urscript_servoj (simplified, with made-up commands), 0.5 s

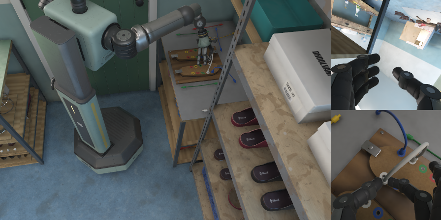R joints 95 22 -136 55 -82 6 -55, 598 -456 858, -16 -54 -82, -99 10 13, 5, tips 0 -14 143, 23 78 145, 0 9 144, -23 89 140. L joints 36 27 -138 67 -68 43 -126, -80 305 652, -99 -9 -6, 11 -95 -30, 22, tips 0 21 145, 23 -19 147, 0 -19 147, -23 -19 147. Torso joints 727. Base. Camera -577 -866 2089, 46 28 -84, 57 -82 4
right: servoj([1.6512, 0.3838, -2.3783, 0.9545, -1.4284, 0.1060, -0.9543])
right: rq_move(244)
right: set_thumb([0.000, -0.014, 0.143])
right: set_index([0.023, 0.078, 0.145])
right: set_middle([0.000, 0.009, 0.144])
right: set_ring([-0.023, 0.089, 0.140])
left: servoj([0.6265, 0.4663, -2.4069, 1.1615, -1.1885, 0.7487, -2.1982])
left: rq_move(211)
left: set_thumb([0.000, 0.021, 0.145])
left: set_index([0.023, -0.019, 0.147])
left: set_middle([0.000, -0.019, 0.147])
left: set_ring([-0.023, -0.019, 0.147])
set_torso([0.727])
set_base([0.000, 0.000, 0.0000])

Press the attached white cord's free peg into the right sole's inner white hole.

right: servoj([1.6456, 0.3983, -2.3900, 0.9266, -1.4126, 0.1072, -0.9878])
right: rq_move(255)
right: set_thumb([0.000, 0.008, 0.131])
right: set_middle([0.000, -0.022, 0.124])
left: set_index([0.023, -0.018, 0.147])
left: set_middle([0.000, -0.018, 0.147])
left: set_ring([-0.023, -0.018, 0.147])
set_base([0.000, 0.000, 0.0001])
